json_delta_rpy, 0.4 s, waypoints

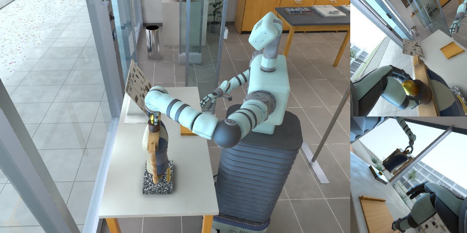R 313 -216 121, 41 49 -77, 49 59 64, 64, tips 13 1 105, 20 78 105, 5 78 105. L 467 320 420, -2 1 -100, -66 75 2, 36, tips 13 -15 105, 21 -64 106, 6 -64 106. Base. Camera 150 1110 1142, 21 -74 -64, -97 -26 -1

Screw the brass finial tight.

{"right": {"position": {"x": 0.3, "y": -0.7, "z": -0.4}, "rotation": {"roll": 0.3, "pitch": -0.1, "yaw": 0.5}, "thumb": {"thumb_x": 0.0, "thumb_y": -0.2, "thumb_z": 0.0}, "index": {"index_x": 0.0, "index_y": 0.2, "index_z": 0.0}, "middle": {"middle_x": -0.1, "middle_y": 0.6, "middle_z": 0.0}}, "left": {"position": {"x": 0.8, "y": -2.3, "z": 1.4}, "rotation": {"roll": -0.6, "pitch": -0.9, "yaw": 15.2}, "grip": 0.46, "thumb": {"thumb_x": -0.8, "thumb_y": 1.1, "thumb_z": 0.0}, "middle": {"middle_x": 0.0, "middle_y": -0.1, "middle_z": 0.0}}, "base": {"forward": 0.1, "left": -0.2, "turn_left": 0.0}}
